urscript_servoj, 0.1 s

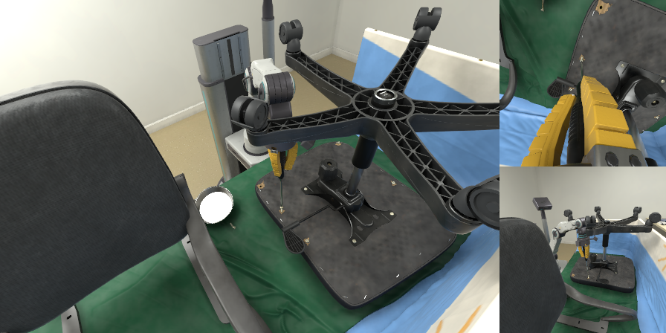R joints 25 25 49 98 123, 471 -190 1012, 12 -6 -99, -53 84 -11, 16. Torso joints 262. Camera 837 -494 1549, -59 33 -74, 56 82 -9
servoj([0.4339, 0.4433, 0.8542, 1.7108, 2.1448])
rq_move(215)
set_torso([0.262])

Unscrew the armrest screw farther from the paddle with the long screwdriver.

servoj([0.4323, 0.4375, 0.8885, 1.6838, 2.1107])
rq_move(244)
